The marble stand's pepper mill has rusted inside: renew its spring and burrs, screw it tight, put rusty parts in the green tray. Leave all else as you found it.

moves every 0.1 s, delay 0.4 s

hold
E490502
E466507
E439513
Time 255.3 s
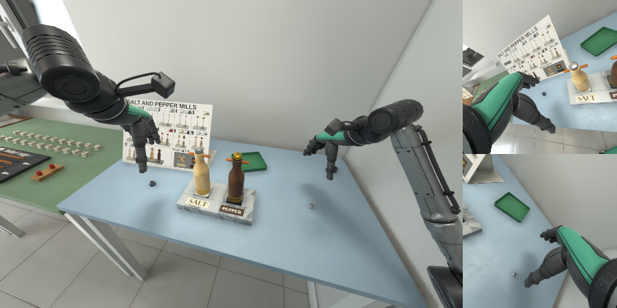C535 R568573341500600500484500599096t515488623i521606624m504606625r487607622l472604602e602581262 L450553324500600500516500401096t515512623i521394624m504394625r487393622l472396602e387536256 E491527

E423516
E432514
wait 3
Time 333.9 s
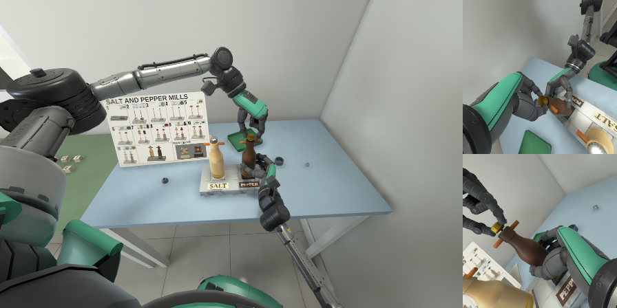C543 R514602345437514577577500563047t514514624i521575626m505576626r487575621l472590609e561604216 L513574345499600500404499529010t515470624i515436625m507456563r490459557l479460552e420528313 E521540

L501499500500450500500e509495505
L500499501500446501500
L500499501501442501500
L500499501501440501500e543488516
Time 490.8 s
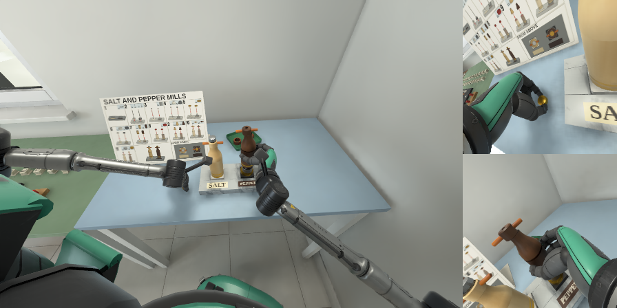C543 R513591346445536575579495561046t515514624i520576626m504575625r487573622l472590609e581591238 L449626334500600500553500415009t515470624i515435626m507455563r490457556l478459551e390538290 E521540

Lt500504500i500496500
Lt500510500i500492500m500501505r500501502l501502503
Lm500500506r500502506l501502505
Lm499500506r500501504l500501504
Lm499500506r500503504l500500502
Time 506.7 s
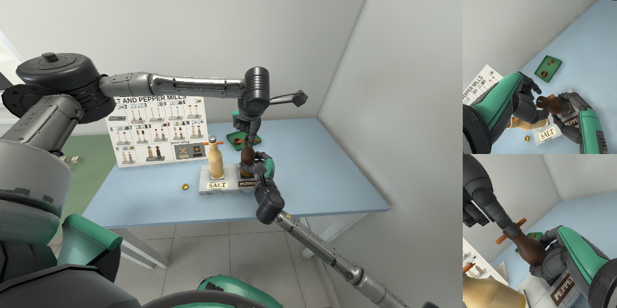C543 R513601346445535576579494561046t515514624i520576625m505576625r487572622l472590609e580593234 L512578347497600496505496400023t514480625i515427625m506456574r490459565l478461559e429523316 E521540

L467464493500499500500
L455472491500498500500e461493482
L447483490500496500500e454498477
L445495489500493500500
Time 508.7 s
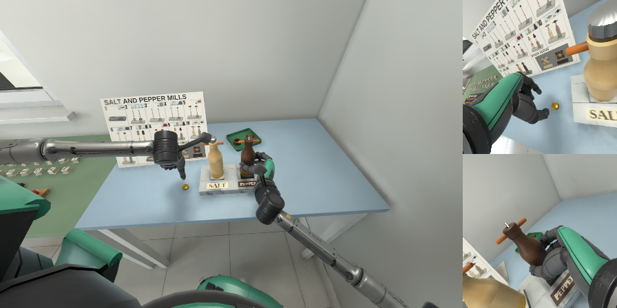C543 R513601346445535576579494561046t515514624i520576625m505576625r487573622l472590609e580593235 L451606335500600500552500415023t514480625i515427625m506456574r490459565l478461560e386536285 E521540

hold
hold
hold
hold
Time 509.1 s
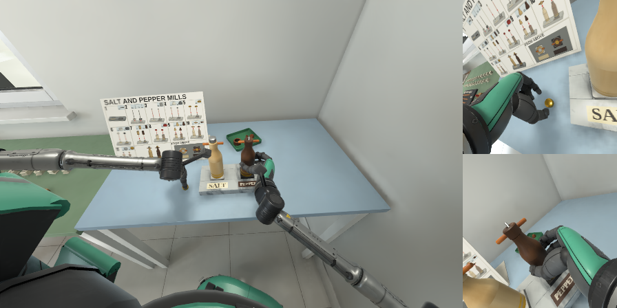C543 R513601346445535576579494561046t515514624i520576625m505576625r487573622l472590609e580593234 L449618334500600500554500416023t514480625i515427625m506456574r490459565l478461560e388538287 E521540

hold
L500508500t500497500i500503500e503498505
L499516500t501495499
Ri501488498m499495499 L499521501t500498500i500501500
L499520500t500497500i500502500
L500513500t501493499i501507499m500500498r500500499l501499498
Lt500498500i500502500m500500501r500500501l501500500
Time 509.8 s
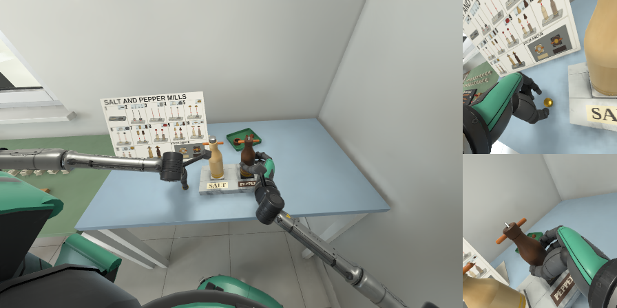C543 R513601346445535576579494561046t515514624i520576625m505576625r487573622l472590609e580593235 L449620334500600500554500416021t515478625i515428625m506456574r490459565l478461560e388538287 E521540

Lt500503500i500498500
hold
hold
Lt500496500i500503500
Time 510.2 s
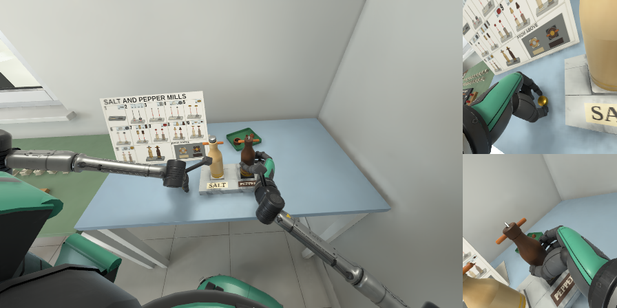C543 R513601346445535576579494561046t515514624i522576626m504576625r487573622l472590609e580593234 L449626335500600500554500416013t515472624i516433625m506456573r490459565l479461559e390539290 E521540

hold
hold
Lt500496500i500503500
Li500503500
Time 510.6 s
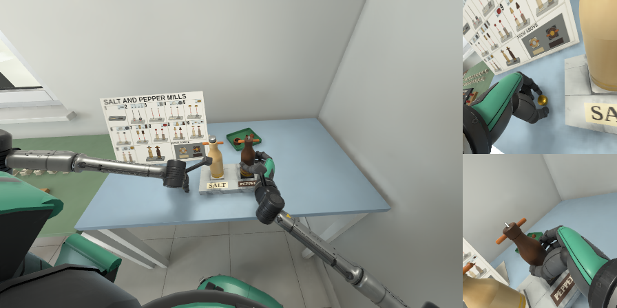C543 R513601346445535576579494561046t515514624i522576626m504576625r487573622l472590609e580593234 L449626335500600500554500416019t515476624i515430625m506456575r490459566l479461560e390539290 E521540

Lt500496500i500504500
Lt500498499i500502499
Lt501492498i501508498m500500498r500500498l500499498
Lt501487496i502513496m500500497r500500497l500500497
Lt501486496i502514496m500500497
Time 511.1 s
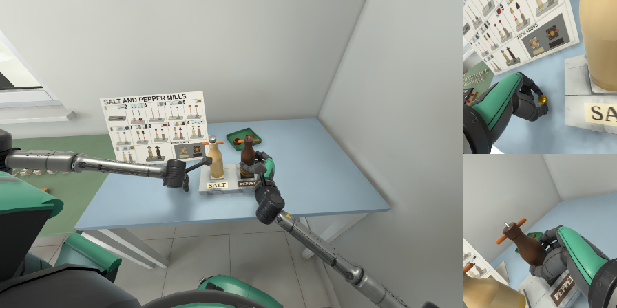C543 R513601346445535576579494561046t515514624i522576626m504576625r487573622l472590609e580593234 L449626335500600500554500416011t515471624i515433625m506456575r490459566l479461560e390539290 E521540

Lt501485496m500500497r500500497l501500497
Lm500500497r500500497
Lm500500497l501499498
Li502514496m500500497r499500497l500500498
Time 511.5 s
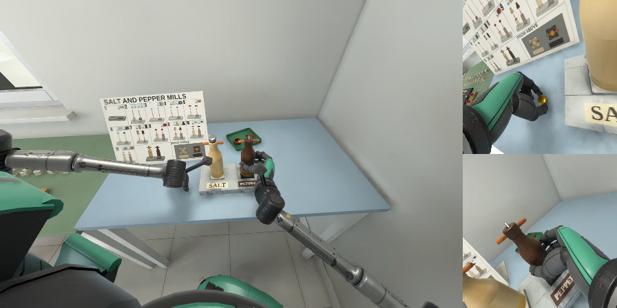C543 R513601346445535576579494561046t515514624i522576626m504576625r487573622l472590609e580593234 L449626335500600500554500416009t515470624i516435625m507456572r490459564l479461557e390539290 E521540

hold
L501498500m500500497r500499497l500500498
L504491498500499500500
L509481496500498500500m500500497r500499498l500499499
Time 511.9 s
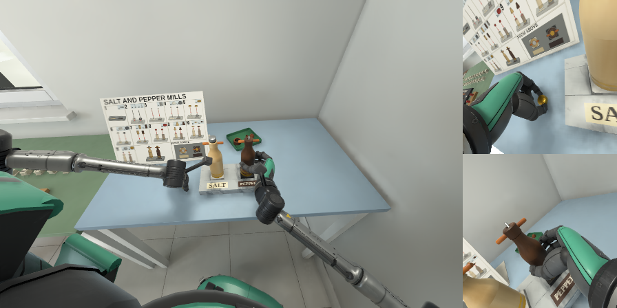C543 R513601346445535576579494561046t515514624i522576626m504576625r487573622l472590609e580593234 L449626335500600500554500416009t515469624i516435625m507456569r491460561l480460555e390539290 E521540

L515468493500496500500
L521458491500495500500
L524451489500495500500t502486496m500499499r500499499l500499499
L525449489500495501500
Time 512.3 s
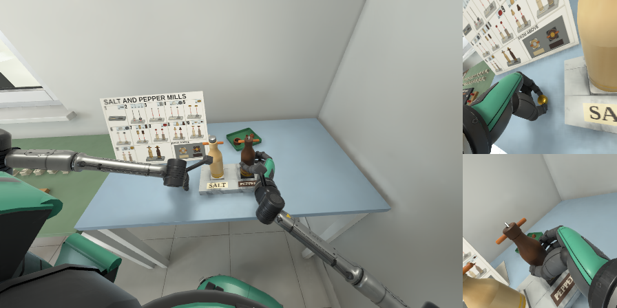C543 R513601346445535576579494561046t515514624i522576626m504576625r487573622l472590609e580593234 L450624334500600500554500416009t515469624i516435625m507456565r490459558l479460552e390539290 E521540

L525449489500495501500e516486519
L526449490499495500500e521483521
L527449491499495500500
L529450492499495500500
